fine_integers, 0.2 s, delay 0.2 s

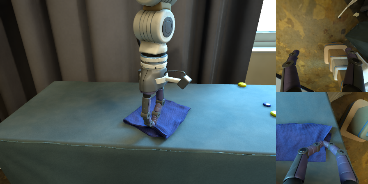R 186 -548 32, -1 0 -100, -29 96 0, 0, tips 0 -2 145, 0 7 147. L 559 279 223, 0 0 -100, 0 -100 0, 126, tips 0 75 146, 0 -74 147. Camera -123 -257 320, 71 -56 -44, -63 -78 -3
18585,-54753,3220,4613,-31026,-29,0,0,-188,14532,0,718,14691,55878,27896,22319,-31395,2,47,12610,0,7455,14602,0,-7408,14653

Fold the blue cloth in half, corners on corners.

19434,-54347,3285,4613,-31025,-31,0,0,2861,12280,0,-3779,11061,55868,27898,22323,-31395,-7,38,12610,0,7455,14602,0,-7408,14653
